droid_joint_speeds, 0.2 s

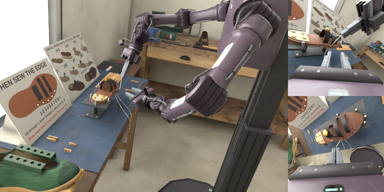R joints 65 31 -75 89 -62 -16 -27, 540 -12 197, 21 40 -89, -25 -86 -45, 1. L joints 32 46 -95 96 38 0 -108, 481 39 140, 75 -64 -17, -54 -73 41, 29. Torso joints 862. Base. Camera 269 1064 646, 13 -89 -44, -97 -21 14

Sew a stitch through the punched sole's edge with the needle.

[-0.36, 0.36, 0.25, 0.16, 0.42, 0.43, -0.05, 1.00, 0.13, 0.07, 0.02, -0.20, -0.28, 0.77, 0.54, 0.73, 0.000, 0.000, 0.000, 0.00]
